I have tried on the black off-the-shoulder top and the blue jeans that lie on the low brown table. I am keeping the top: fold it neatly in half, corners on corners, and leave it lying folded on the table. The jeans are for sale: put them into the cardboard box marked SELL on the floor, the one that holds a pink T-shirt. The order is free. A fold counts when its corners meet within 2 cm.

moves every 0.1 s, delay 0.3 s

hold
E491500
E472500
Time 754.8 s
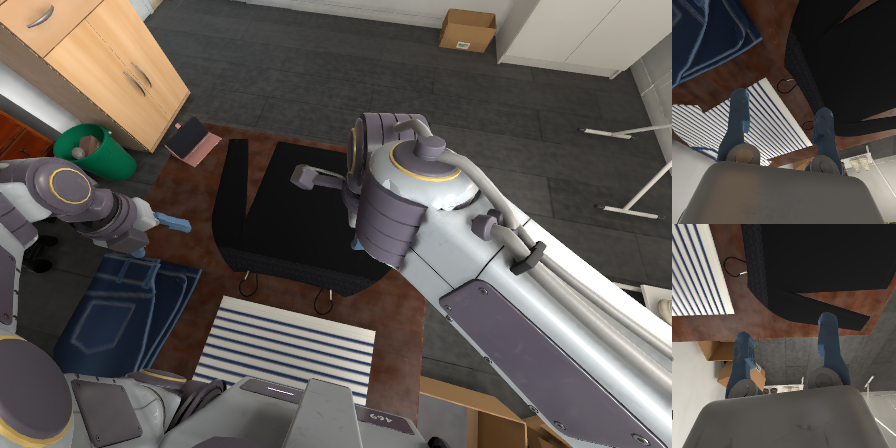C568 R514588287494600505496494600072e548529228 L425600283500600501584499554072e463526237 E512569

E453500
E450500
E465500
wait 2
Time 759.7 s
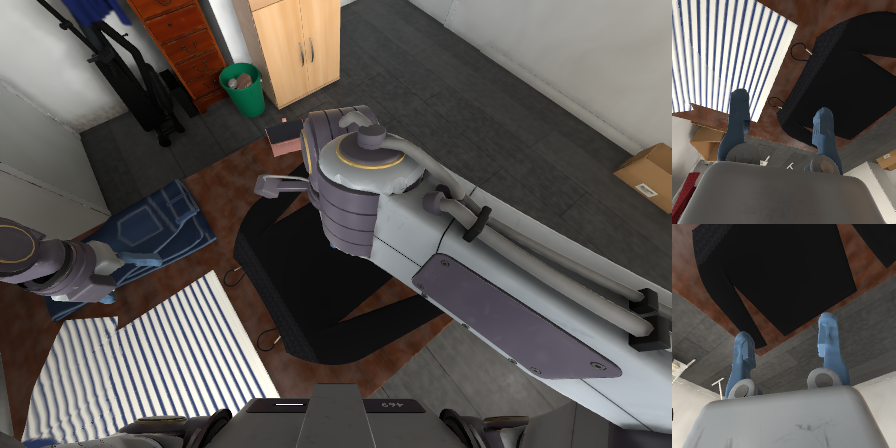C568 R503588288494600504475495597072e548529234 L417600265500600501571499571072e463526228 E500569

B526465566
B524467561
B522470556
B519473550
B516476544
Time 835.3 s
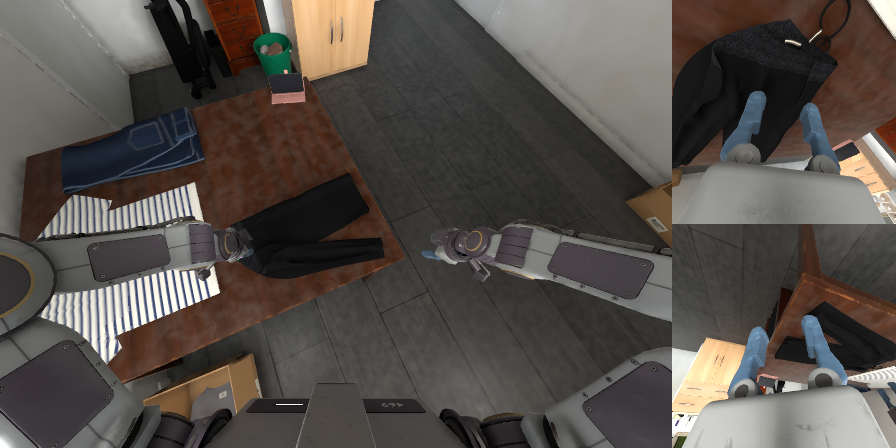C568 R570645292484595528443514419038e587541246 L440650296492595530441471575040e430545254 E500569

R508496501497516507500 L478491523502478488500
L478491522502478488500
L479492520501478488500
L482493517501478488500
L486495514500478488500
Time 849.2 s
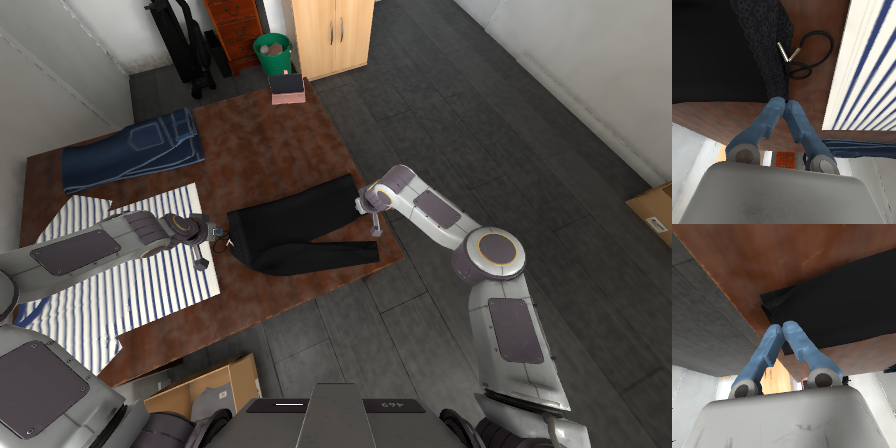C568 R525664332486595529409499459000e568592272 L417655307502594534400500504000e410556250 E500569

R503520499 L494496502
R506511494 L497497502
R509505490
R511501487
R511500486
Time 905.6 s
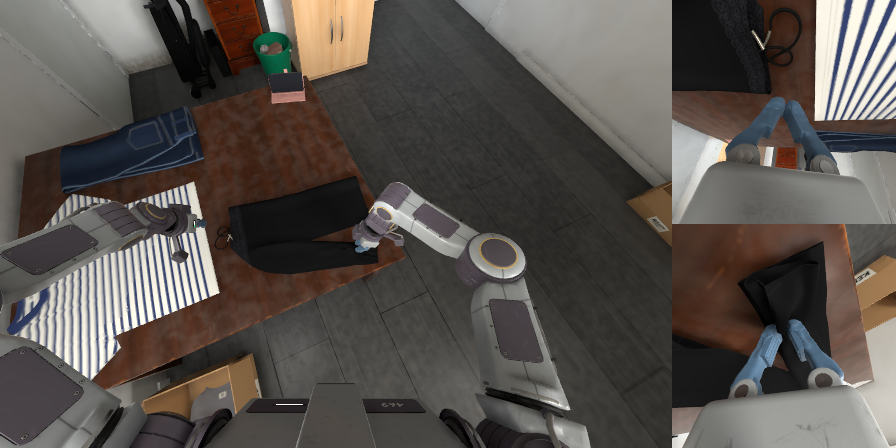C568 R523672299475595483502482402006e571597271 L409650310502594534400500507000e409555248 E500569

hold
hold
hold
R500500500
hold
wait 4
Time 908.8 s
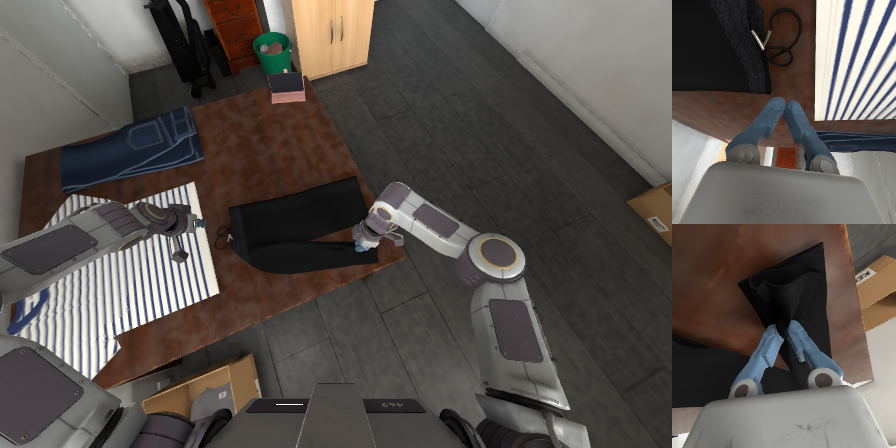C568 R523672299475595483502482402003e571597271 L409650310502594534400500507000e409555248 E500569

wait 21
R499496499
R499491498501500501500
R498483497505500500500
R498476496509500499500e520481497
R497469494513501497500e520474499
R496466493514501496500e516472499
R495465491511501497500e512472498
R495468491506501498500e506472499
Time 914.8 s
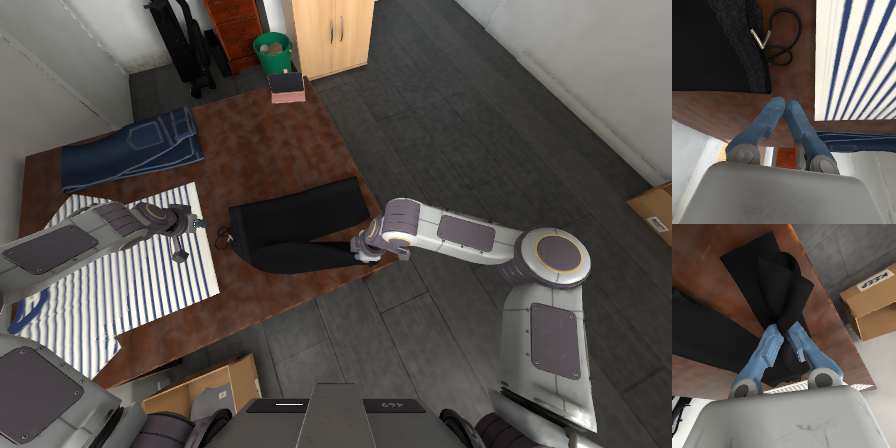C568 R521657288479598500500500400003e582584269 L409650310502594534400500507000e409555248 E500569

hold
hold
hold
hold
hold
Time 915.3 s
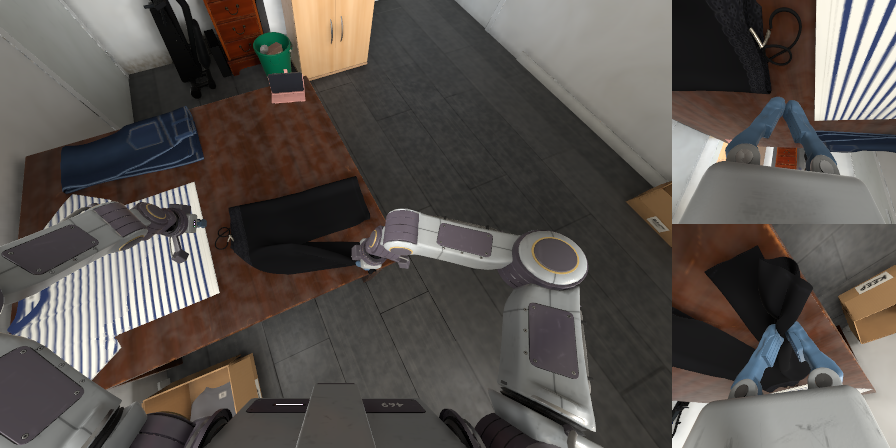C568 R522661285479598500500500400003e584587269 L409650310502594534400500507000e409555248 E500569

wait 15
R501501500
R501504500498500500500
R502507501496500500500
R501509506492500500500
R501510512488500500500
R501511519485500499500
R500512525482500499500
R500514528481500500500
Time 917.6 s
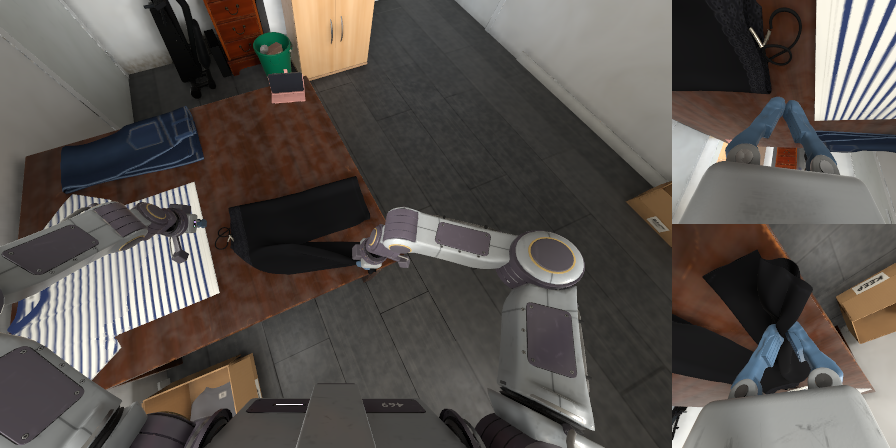C568 R523663286479598496500496400003e583588269 L409650310502594534400500507000e409555248 E500569

R500516529481500500500
R501517526482501500500e425513502
R500514523484501501500e421522494
R498506518490500501500e440520491
R497499513e465514492
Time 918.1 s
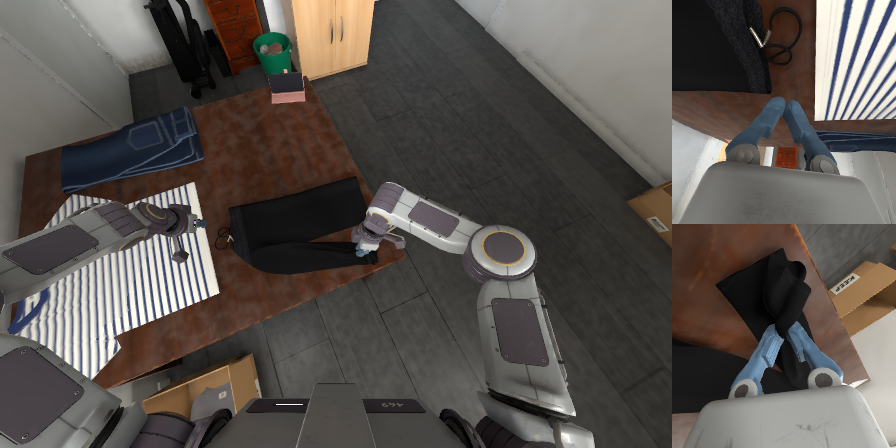C568 R523668294480594472500471404003e567590272 L409650310502594534400500507000e409555248 E500569

hold
hold
hold
hold
hold
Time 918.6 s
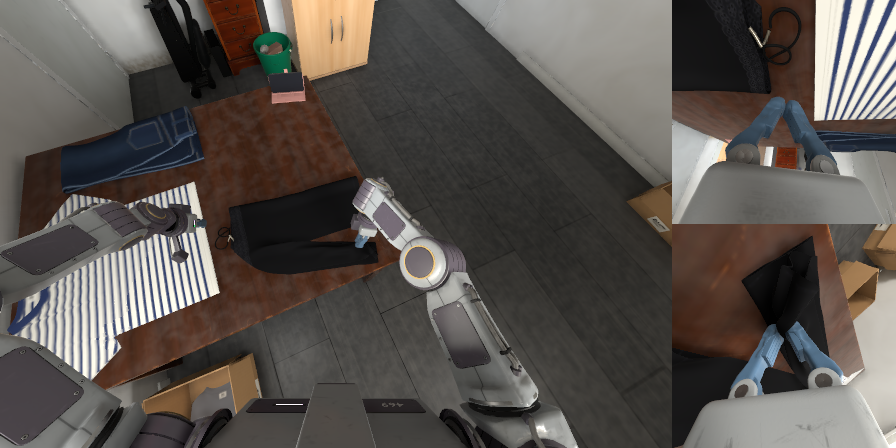C568 R523671301479588458500457409003e546596270 L409650310502594534400500507000e409555248 E500569

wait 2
R500500500500500499500 L512500497503496496510
L525500492505491491507
R500499500500499499500 L544500486507487487500e488500486
R501499499500499499500 L557500482507486486505e490500488
R501499500500499498500 L566500479507486485500
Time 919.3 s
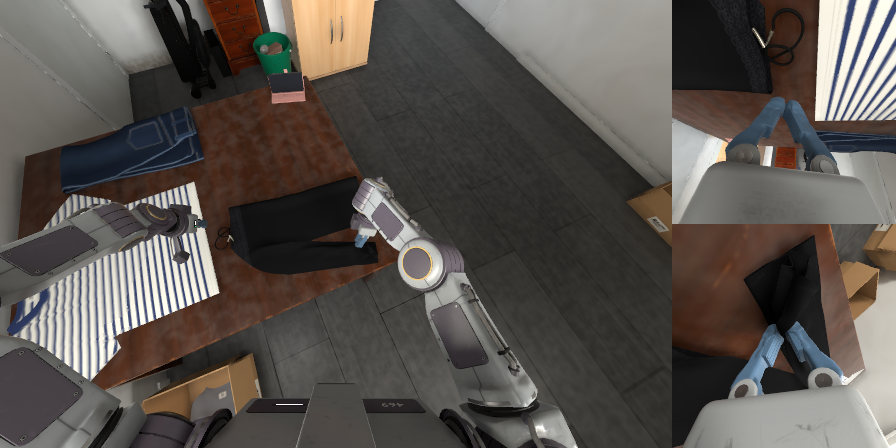C568 R523671301479589459500458409003e546596270 L410650310503593536400502505001e409555248 E500569

L570499478506486484505
R500499500 L571499477506486483500
R499499500500499498500 L571499477505486483503
L571499477505487483500
L571499477505487482500
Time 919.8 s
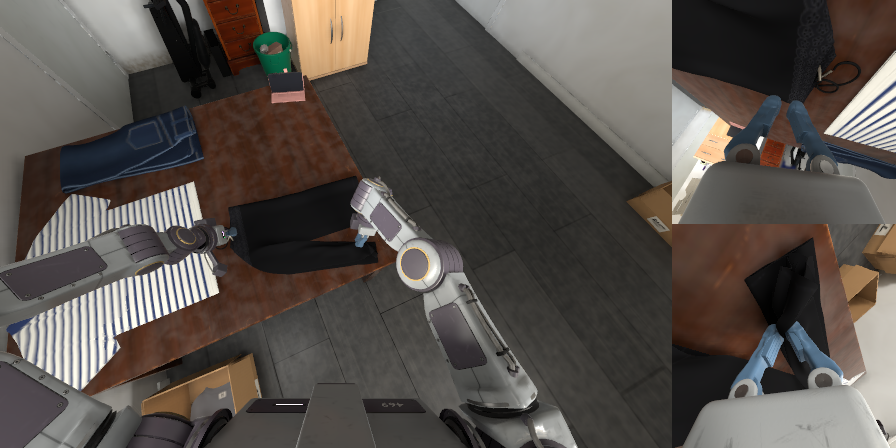C568 R523671301482589458500458409003e545596270 L433650303513588546403521487008e405555244 E500569

R500499500500499499500 L571500476505487482500
R500499500500500498500 L572500476504488481504
L572500476504488481500e546511537
R500499500500500498500 L571499477503489481500
L572499476503489481500
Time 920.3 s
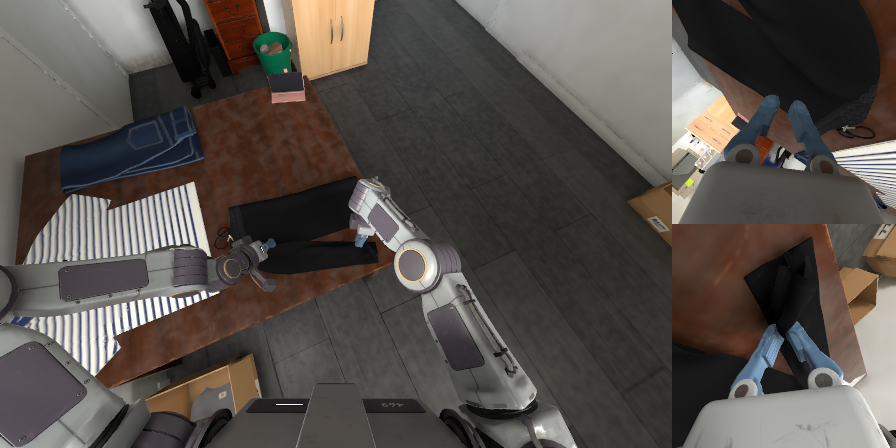C568 R523670301484589458500458409003e544595270 L461650294523580556415544471012e412556252 E500569

R500499500500499499500 L572499476503489480504
R501499500500499499500 L573500475502490479500
R501499500500499498500 L573499476502490479503
L573500477502490478500
R500499500500499498500 L573502479502490478500
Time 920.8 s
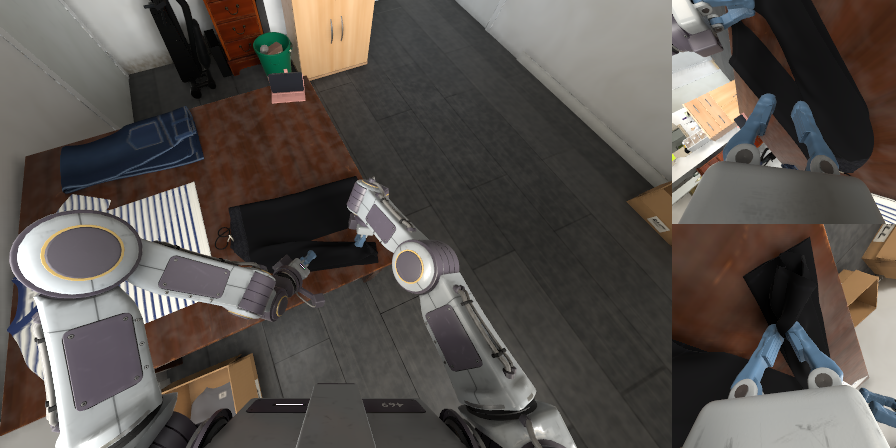C568 R523670301486590458499458409003e543595269 L489650285532570564434565462019e437560266 E500569

L572511488501491478500e565548492
R500499500 L566521498501492479504e535554498
R499499500501499499500 L551530510501493485500e513548501
R499499501501499498500 L534534518e503534501
L521530520501498496500e499519501
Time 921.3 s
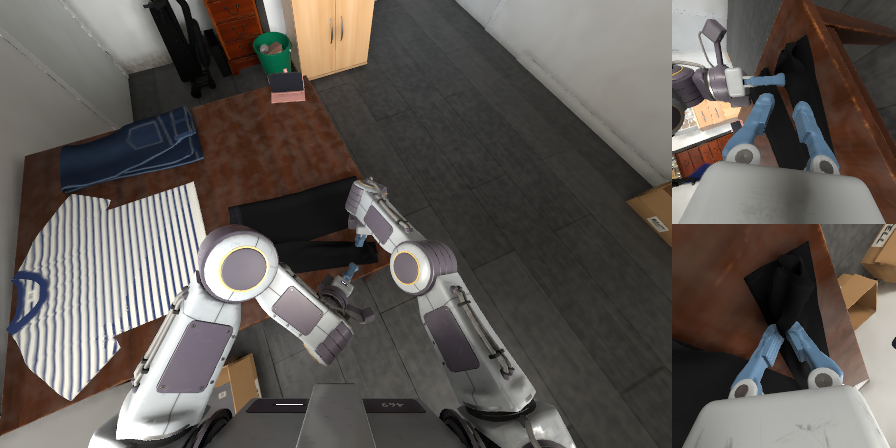C568 R523670301489590458499457410003e542595269 L518652277543558569461581456023e473572267 E500569

L512523517e498510502
R500500500500500499500 L505513512e497503501
L501506507500501500503
hold
hold
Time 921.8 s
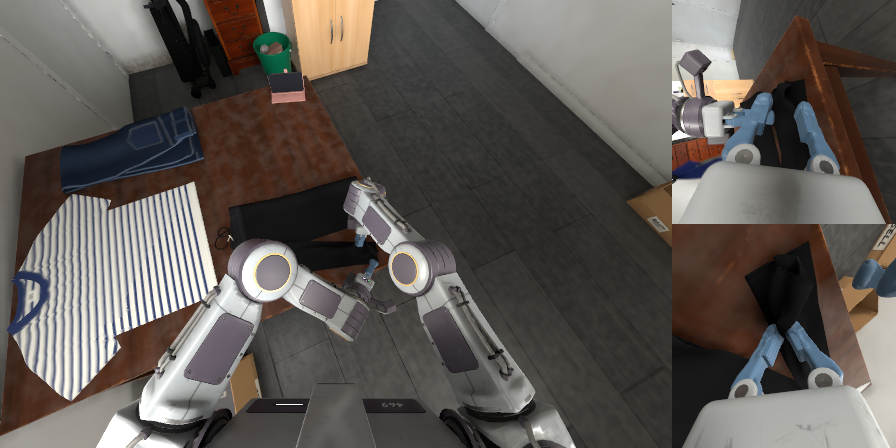C568 R523670301491590458499458409003e541595269 L531663282545553572472585455026e477586267 E500569

hold
hold
hold
hold
R500493496496498498500
R500488493493497496500
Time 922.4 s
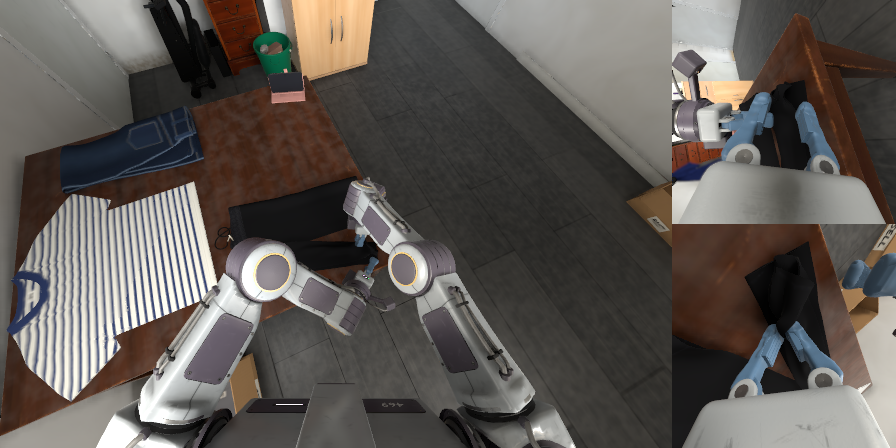C568 R523670301491591458499458409003e541595269 L531664283546553572472585456029e477585267 E500569

R499485492491496494500
R499487493491496494500
R500491495493497495500
hold
hold
hold
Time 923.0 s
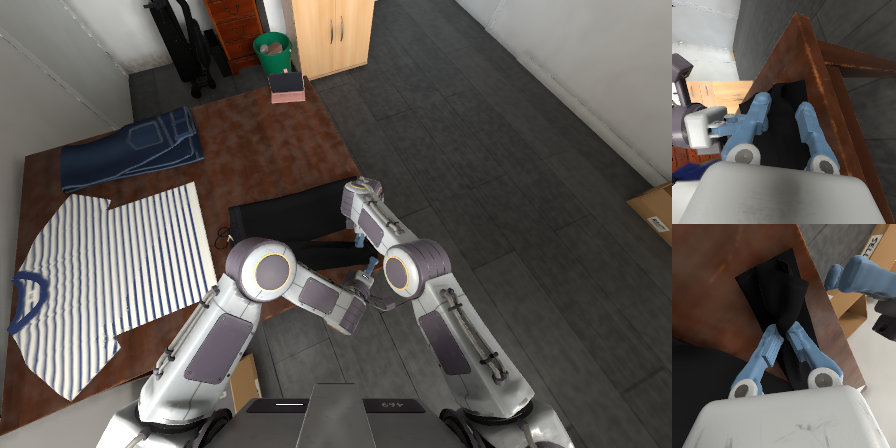C568 R523666299496588452500452412003e538594268 L531664283546553572472585456029e477585267 E500569

hold
hold
R500502499501501501500 L497501501498499501492
R500504498502502503500 L494502502496499502485e489500504
R500507496502503504500e510492505 L491502503495499503500e486499506
R500508495502503504500 L488502503495500503487e483497507
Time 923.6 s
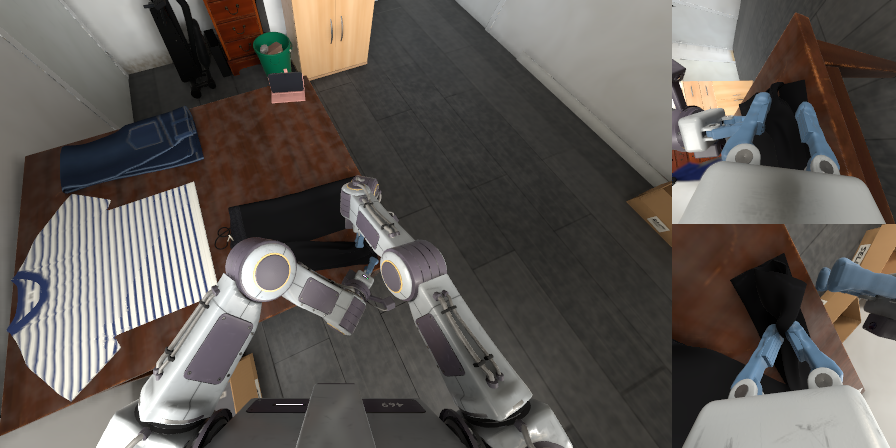C568 R523664298500586448500448414003e537594268 L531664283546553572472585456029e477585267 E500569

R500508494502502504500 L488502503495500503500e483497506
R500507494503502504500 L488502503495500503492e483497505
R500505495503502504500 L491502502494500503500
R500503497502503504500 L493501502494500503500
hold
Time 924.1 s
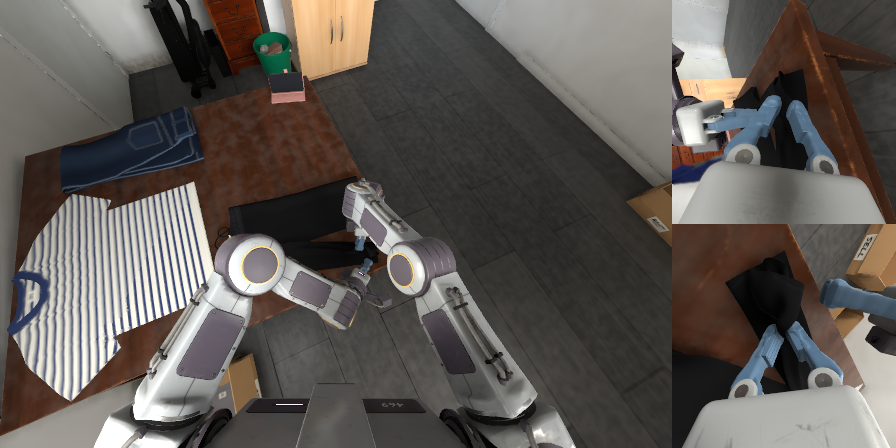C568 R523667297495587450500450413003e540592269 L528665284543558569469581451008e472585269 E500569

hold
L499501500499499501500
hold
hold
hold
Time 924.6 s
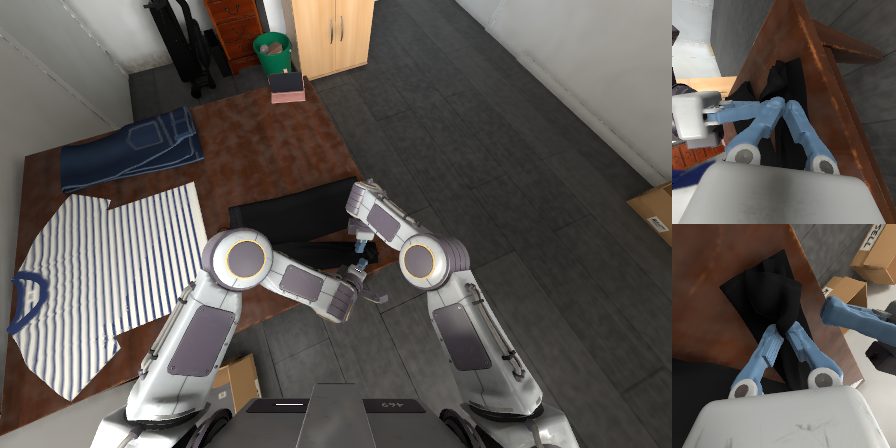C568 R523668296489588453499453412003e545591271 L525665285541564565466577445000e468583270 E500569

hold
R500501502502500501500 L501500504
R500501504503500501500 L502501508500501500500
R501502507504501502500 L504502514
R501502510504501502500 L504504518
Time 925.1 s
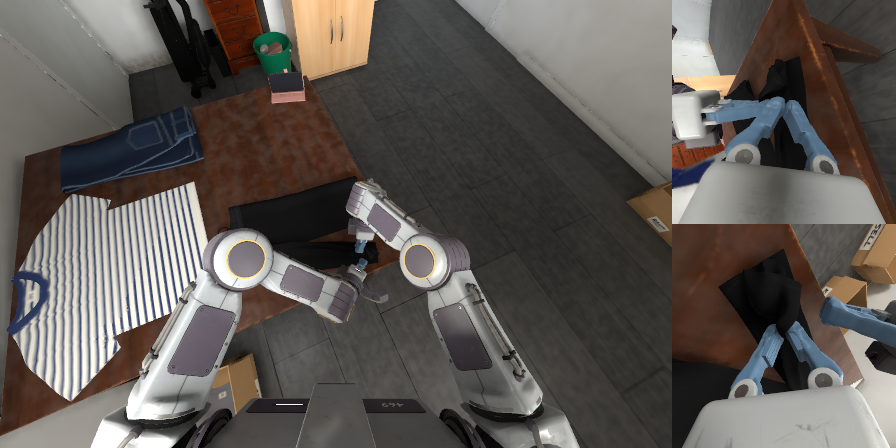C568 R523668296489588453499453412003e545591271 L525665285540565565466576445000e468584270 E500569

R500503511504501502500 L504508518e497505502
R500503511504501502500 L504513516e496512503
R500503510504501502500 L503515511e497514500
R500502509504501503500 L502515507e499513501
R500502507504501503500 L501512505
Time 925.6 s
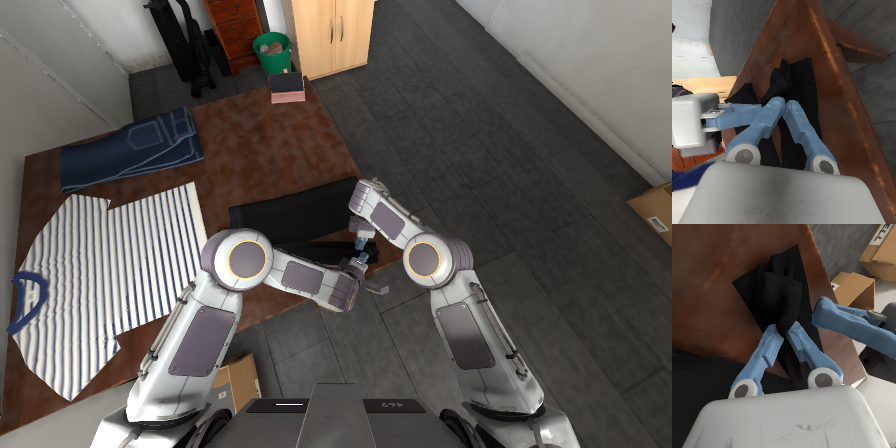C568 R523669299487590458499457410003e547591271 L527667291540565565466576445000e468583270 E500569

R500501505504501502500 L500510503
R500501503 L500506502501501500500
hold
L500501500
L500500500500500500500
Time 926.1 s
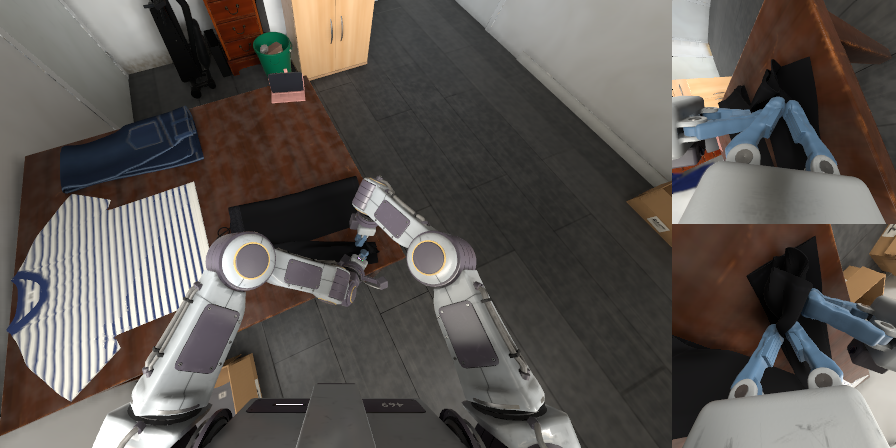C568 R523670302483591463500462407003e548591271 L527672294540565565466576445000e468588270 E500569

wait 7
L500501500
hold
hold
L500501500
hold
L500502500
hold
hold
hold
hold
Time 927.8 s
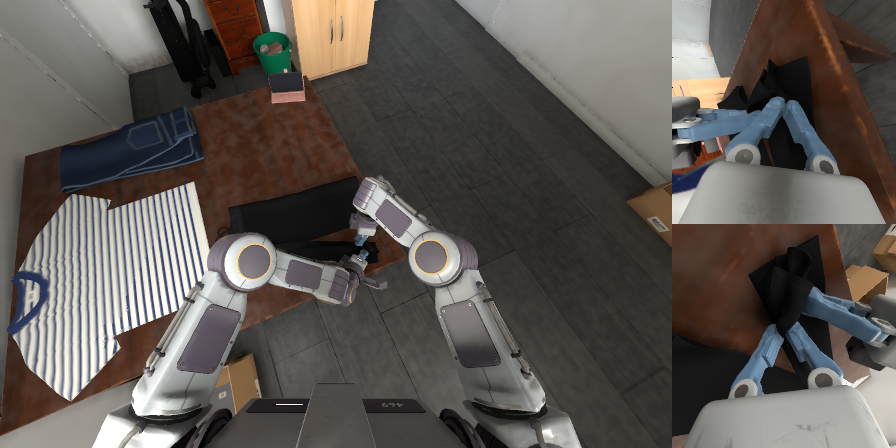C568 R523670302483591463500463407003e549591271 L527673294541564565466577446000e468589270 E500569

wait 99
R500501502502493504500
R501501503503486507500
R502502505504480509500
R502502506504478509500
R501503506504477509500
R501503505505477509500
R501503504505477509500
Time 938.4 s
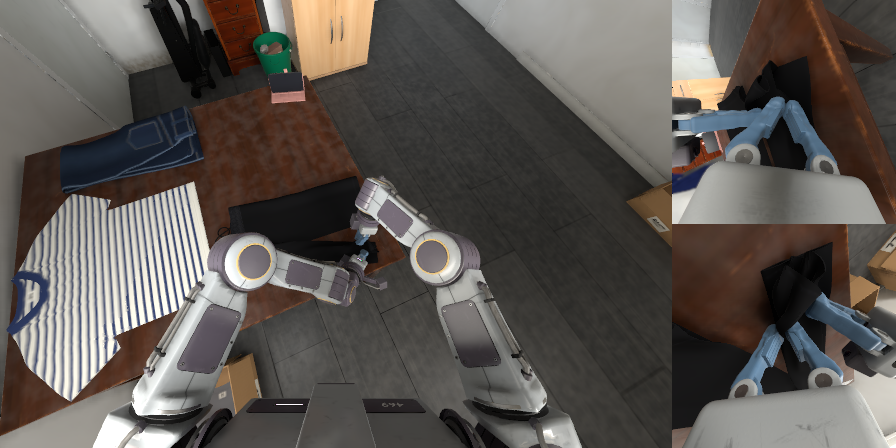C568 R523671303482591463516466407003e550591271 L527673294541564565466577446000e468589270 E500569

R501502504505478509500
R500501503503484506500
hold
R500500501
hold
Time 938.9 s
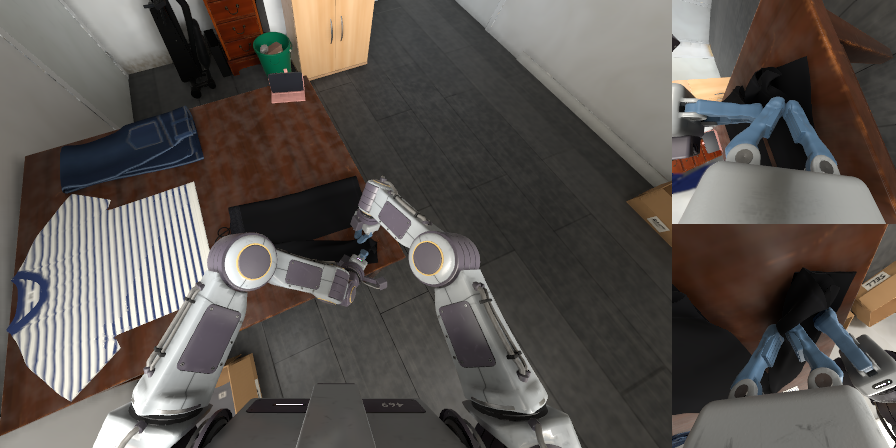C568 R524672305482591463547475415003e549591271 L527673294541564565466577446000e468589270 E500569

hold
hold
L500498498497499501500
L500494497495498502510
L503488495494497503500
L507485494494497504518
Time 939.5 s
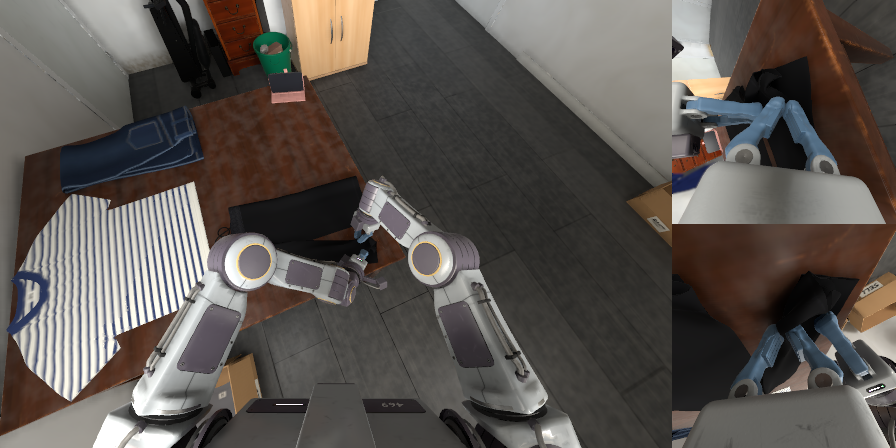C568 R524672305482591463552477418003e549591271 L527673294541564565466577446000e468589270 E500569

L513487493493497504500
L517492493493497504518
L516500496493496504500
L513507499493496504500e511513496
L508510501494496504500e506516498
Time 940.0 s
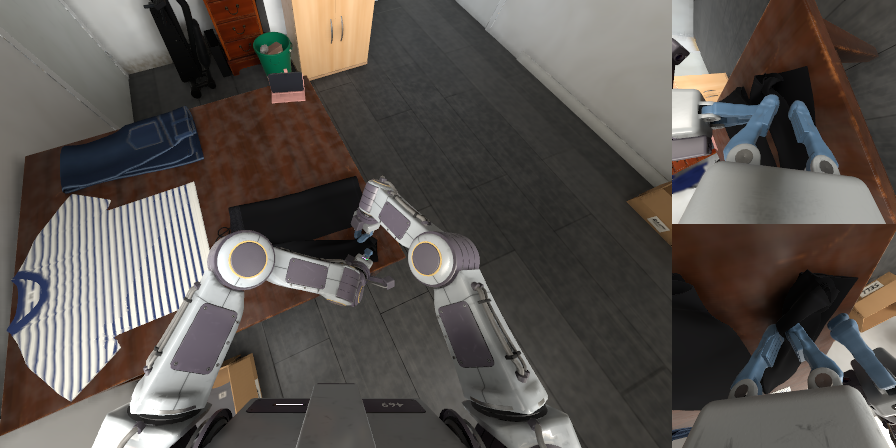C568 R524672305482591463552477418003e549591271 L530669291536571561464570438017e468587270 E500569

L504509501494497503500e502514498
L502505501496498502500e501510498
L501503500497499501500
L500501500
hold
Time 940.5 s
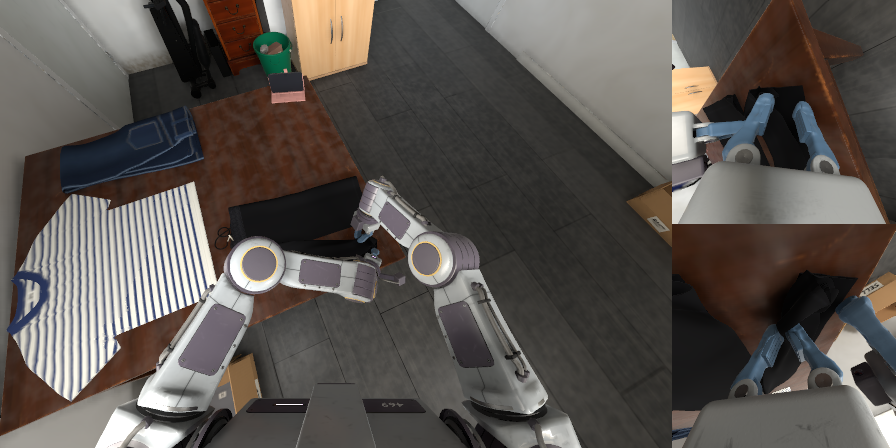C568 R524672305482591463552477418003e549591271 L534671291529578556464563431023e472592269 E500569

hold
L503500505
L505501510501500500500
L506501513
L505501512
L504500510
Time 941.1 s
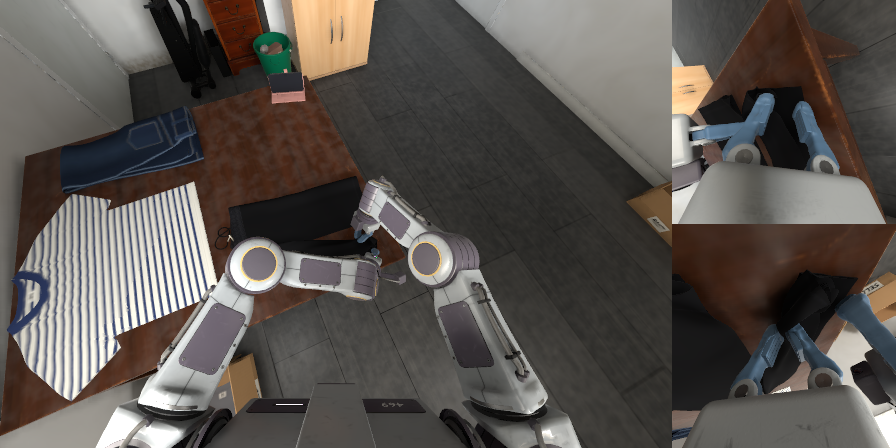C568 R524672305482591463552477418003e549591271 L534672291528579554464561429023e472593269 E500569

L503500508
hold
L501500503
hold
hold
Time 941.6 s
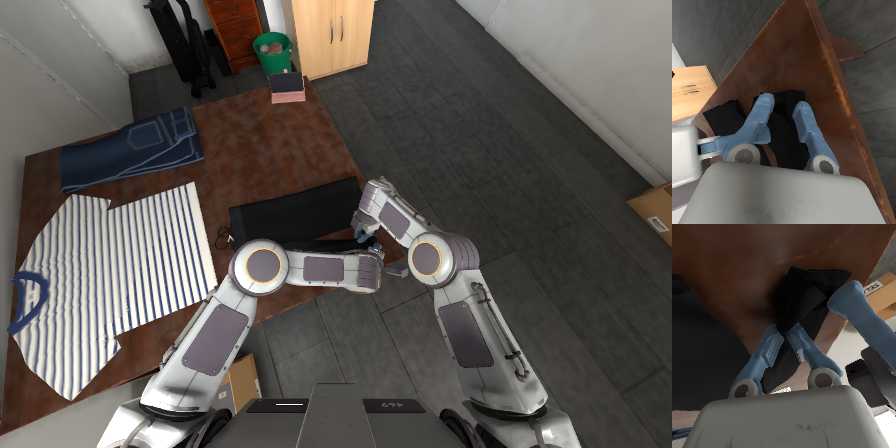C568 R524672305482591463552477418003e549591271 L536672296528579555464562430022e473593268 E500569

L499500497
L498500494
L496500492
L496500491
L495500491
L496499492500500501494
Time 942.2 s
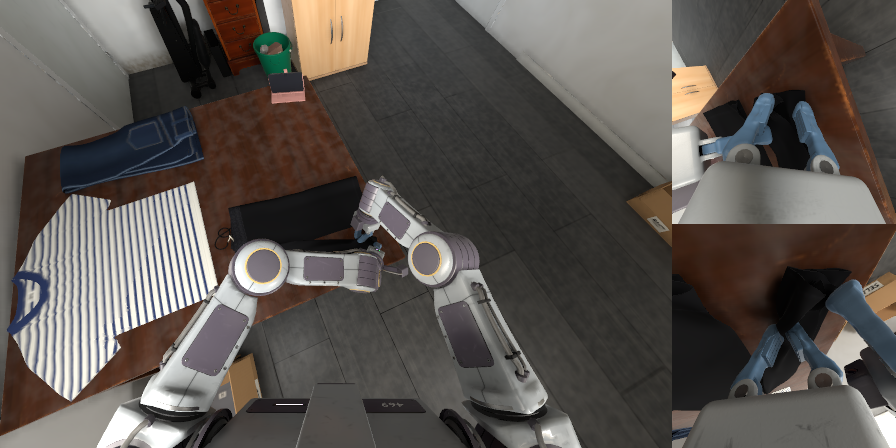C568 R524672305482591463552477418003e549591271 L536672296528579555464562430022e473593268 E500569

L496496492
L496492491500500500487
L492487484
L489484474500500500489
L483483462
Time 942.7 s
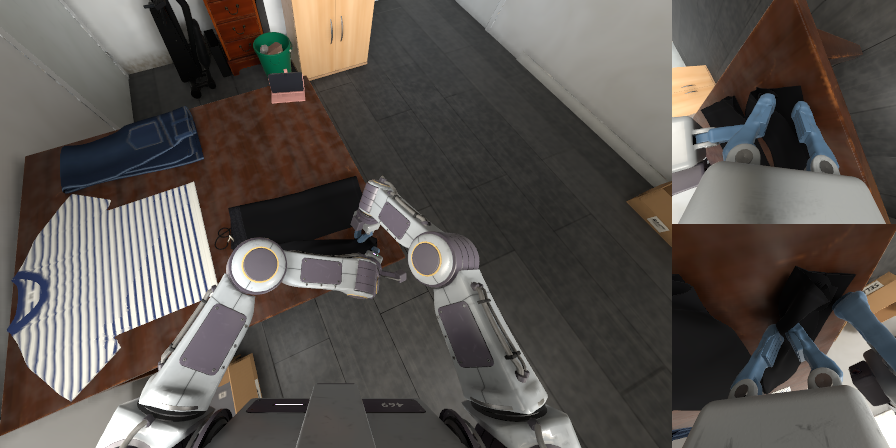C568 R524672305482591463552477418003e549591271 L534671292528579555464562430017e472593268 E500569

L479486453
L479489452
L482492457e513497497
L488495471e514495494
hold
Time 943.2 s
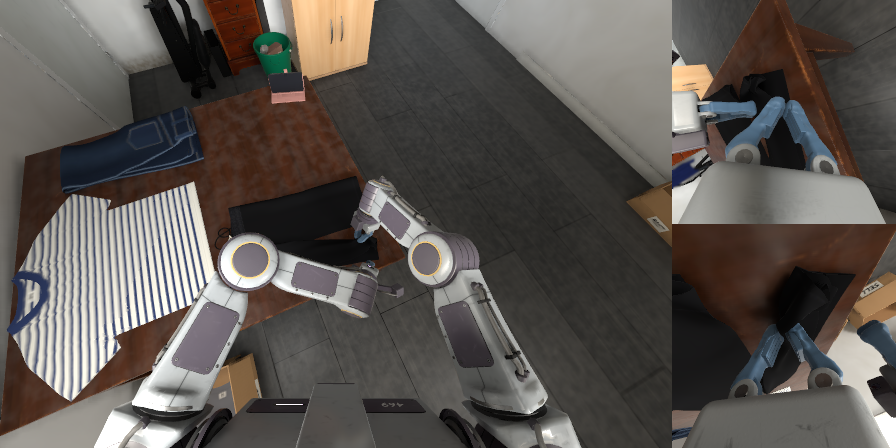C568 R524672305482591463552477418003e549591271 L529666281528579555464562430000e470590269 E500569

L497499494
hold
hold
hold
R500493496501507499500
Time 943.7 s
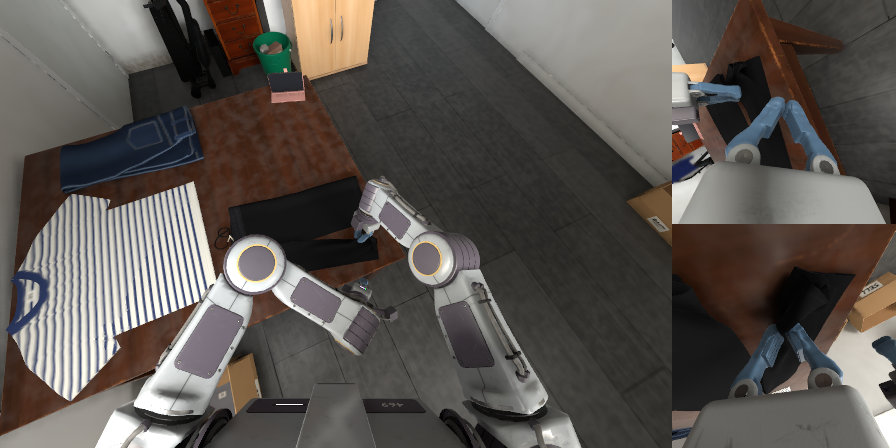C568 R524672305482591463552477418003e549591271 L524663270528579555464562430000e473588268 E500569

R499486491502513497500
R499479485504518496500
R498474479506520496500
R497472474508521496500e556473498
R497472470510521496500
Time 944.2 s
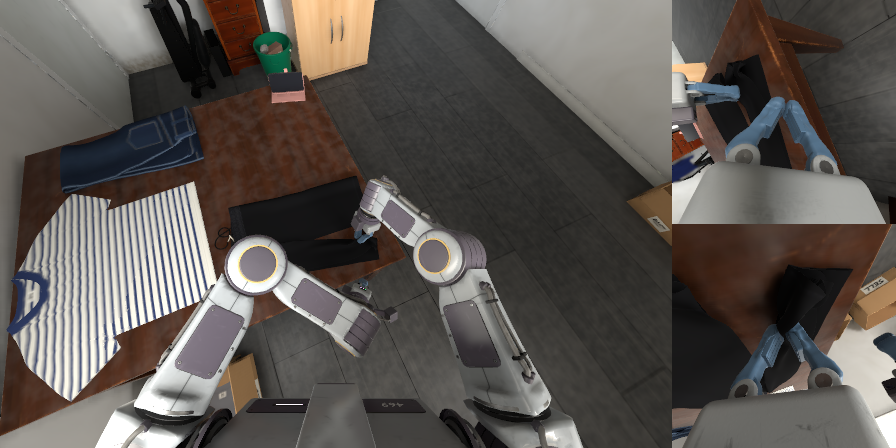C568 R524670304481592465547477415003e552588272 L524663270528579555464562430000e474588268 E500569

R498477468511520496500
R499483467511519497500
R500492470511518498500
R501500475509516499500
R501507483506511500500
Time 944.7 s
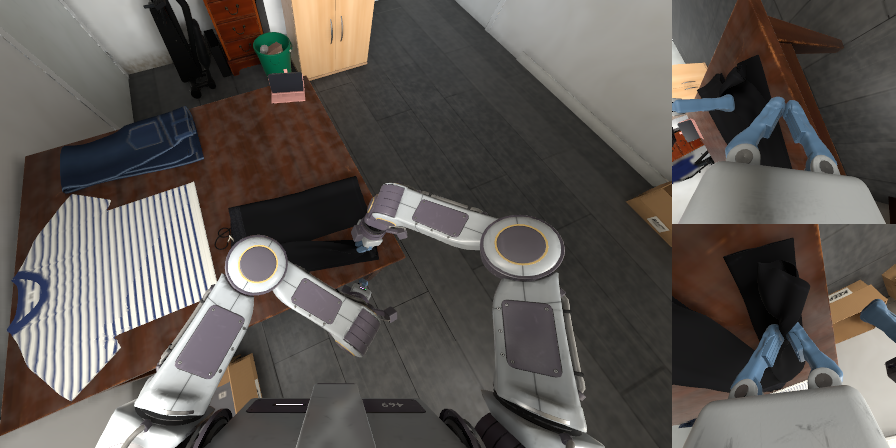C568 R523661294479596481520485403002e572578271 L524663270528579555464562430000e474589268 E500569

R501512490
R501514500496502500500
R501514509490500500500
R501514518486500500500
R501514525483500500500
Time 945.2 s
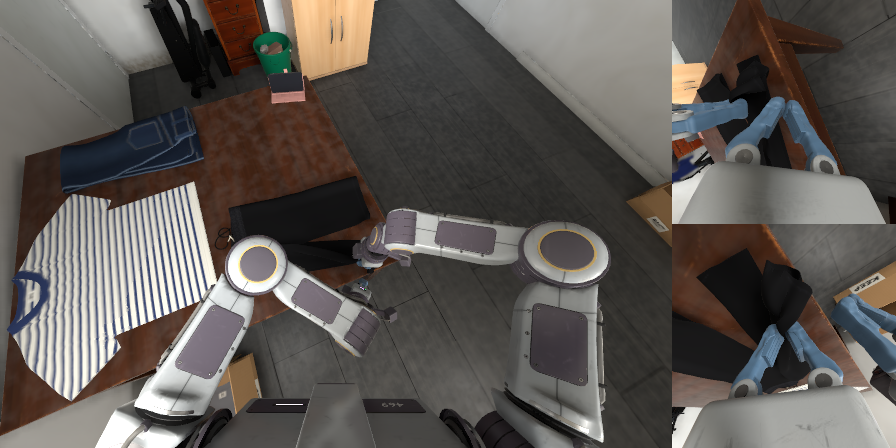C568 R523661285479598497500497400002e581577269 L524663270528579555464562430000e474589268 E500569

R501515529482500500500
R501516530481500500500 L500500500
R500516527482500500500
R499513524483501500500
R498507517489500501500
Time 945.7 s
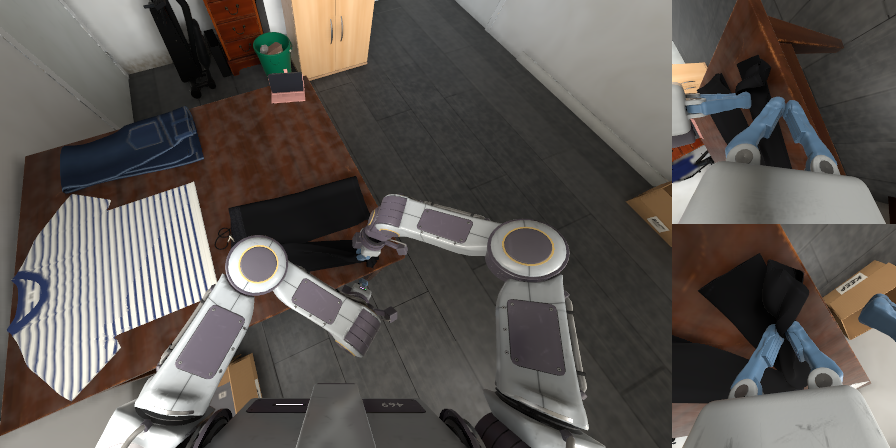C568 R524667291479595479500478402003e572582271 L524663270528579555464562430000e474589268 E500569

hold
hold
hold
hold
hold
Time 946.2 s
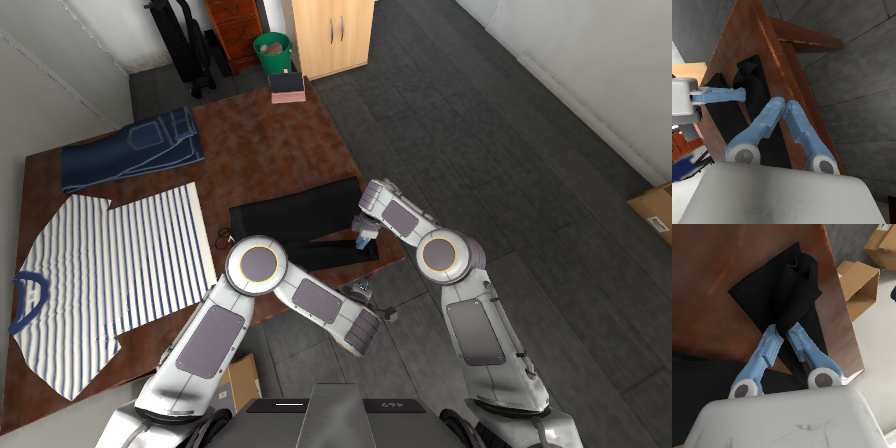C568 R523671300479589459500458409002e552592272 L524663270528579555464562430000e474589268 E500569

L503500506501501499500
R500500500 L507500512503502498500
L512501521504503497500
L515501527505504497500
L517501531505504497500
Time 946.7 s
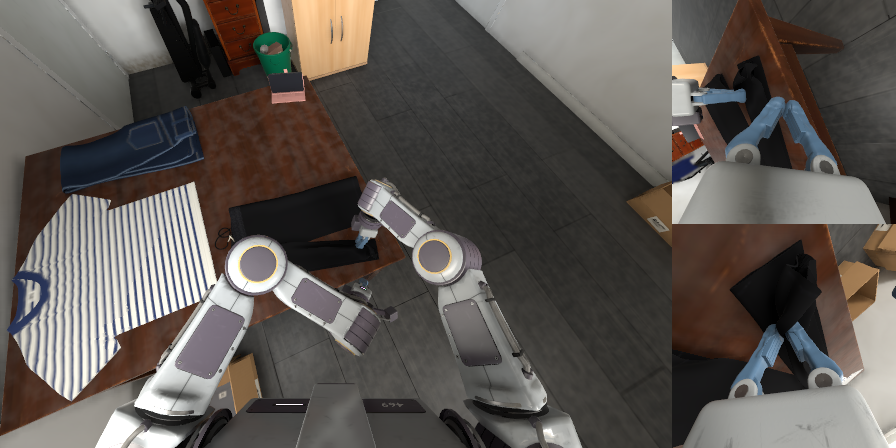C568 R523672300479589459500458409002e551592272 L524664270528579555464562430000e474589268 E500569

L518500533505504497500
L518501534505504496500
L518502533505504496500
L515509529504503497500
L512516523503502498500e499514500
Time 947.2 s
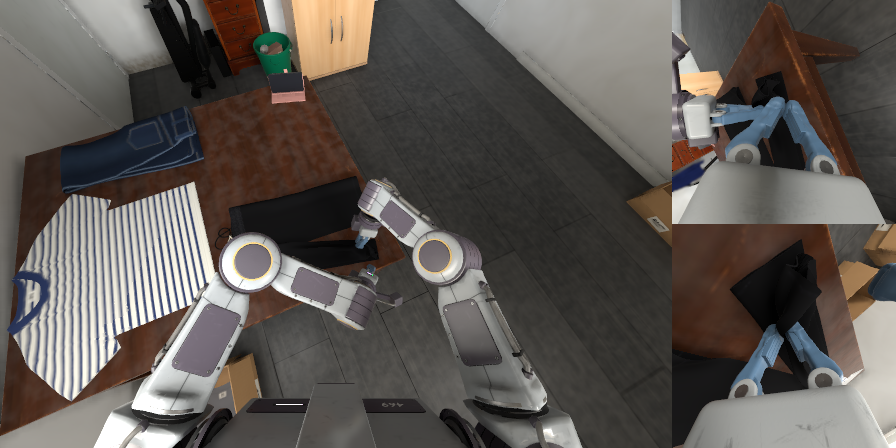C568 R523672300479589459500458409002e551592272 L531664281534574559463568436000e471588269 E500569

L508520515e497521500
L505521508e497521500
L502518504
L501513501
L500508500
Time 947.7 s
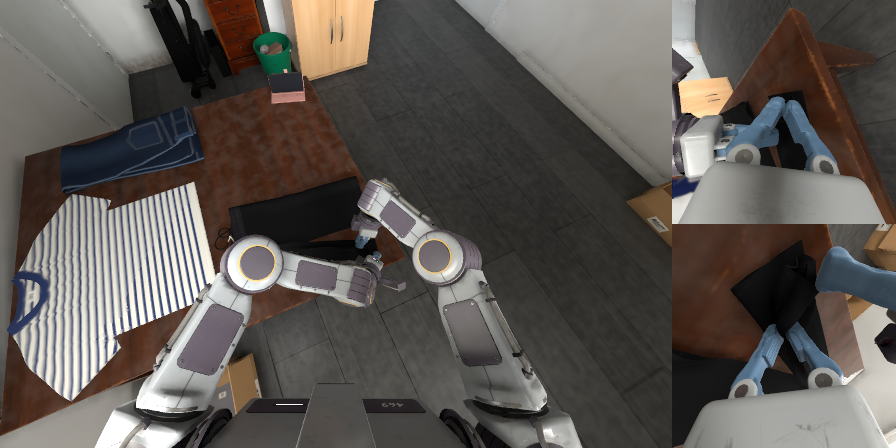C568 R523671300479589459500458409002e551592272 L536669291537570561463571440000e471591269 E500569

L500504500
hold
hold
hold
hold
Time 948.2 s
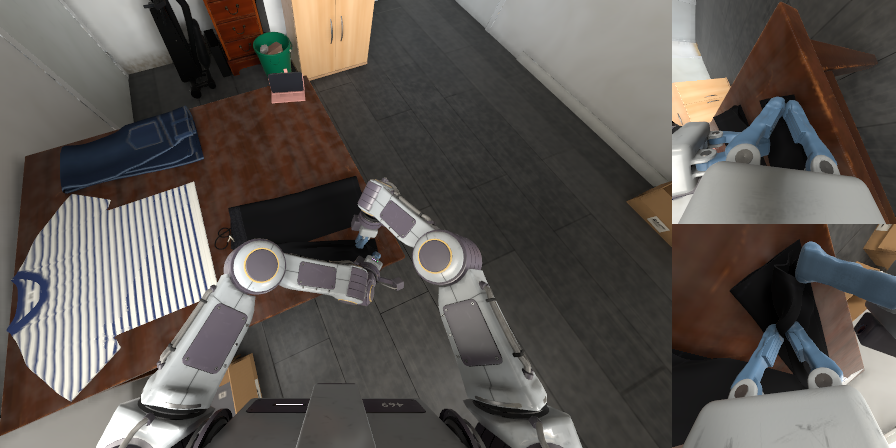C568 R523671300479589459500458409002e551592272 L537673292538570561464572441000e471595269 E500569

R500501502502494502500e496503499
R500502504504488504500
R500503506506484506500
R499502506507482508500
R500502507508481508500
R500501507508480508500
R500501506507480508500
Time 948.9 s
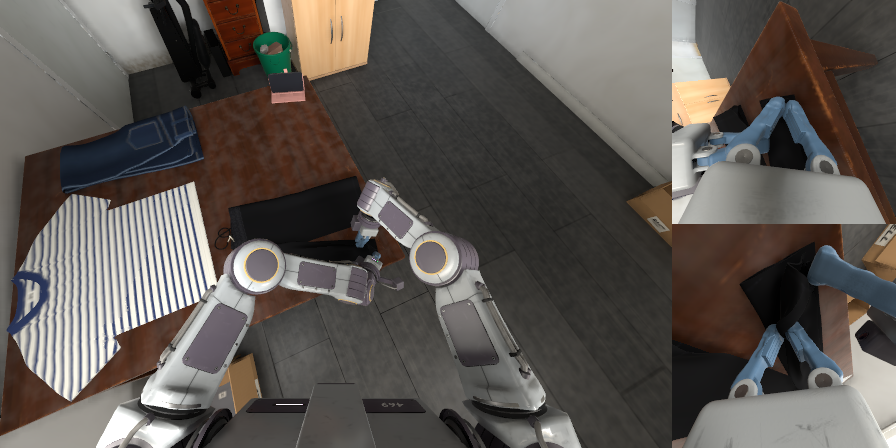C568 R523672301479589460513462408002e550593271 L537673292538570561463572441000e471595269 E500569

R500501505505481508500
R500500503503486506500
R500500502
hold
hold
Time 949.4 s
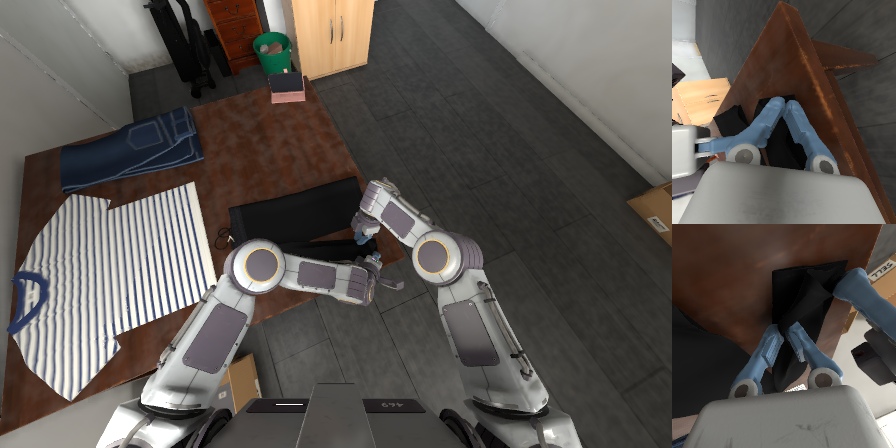C568 R523672304480591463541473413003e551591272 L537673292538570561463572441000e471595269 E500569

hold
R499500502501500500500
R498500504501500501500
R497500505
R497500505
R498500504501500500500
